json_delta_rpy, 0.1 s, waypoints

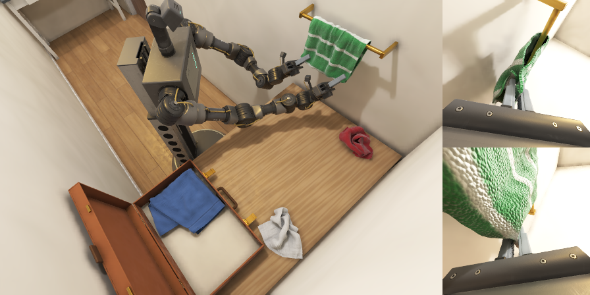R 810 -87 1103, 67 -3 74, -63 -56 55, 10. L 682 56 1102, 68 -19 71, -66 -58 47, 7. Base. Camera 424 -873 1927, -14 48 -87, 99 4 -14

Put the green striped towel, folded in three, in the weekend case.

{"right": {"position": {"x": 2.0, "y": 0.1, "z": 0.0}, "rotation": {"roll": -0.2, "pitch": -0.2, "yaw": 0.0}, "grip": 0.04}, "left": {"position": {"x": 1.4, "y": 0.7, "z": -0.2}, "rotation": {"roll": 0.1, "pitch": 0.0, "yaw": 0.0}}}
